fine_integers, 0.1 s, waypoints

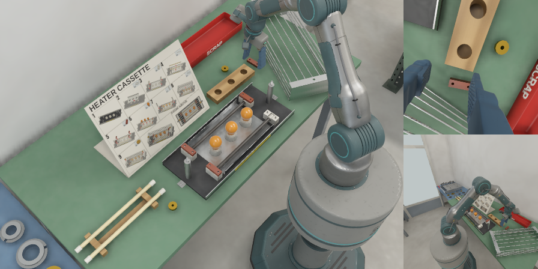R 601 -190 69, 12 0 -99, 99 2 12, 64. Base. Camera -171 858 1347, 41 -41 -82, -72 -69 -2
60076,-18963,6912,21388,21725,1314,6386,0,0,0

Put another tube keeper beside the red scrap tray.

55110,-11403,7288,21463,21733,1267,6386,29,-1,-3
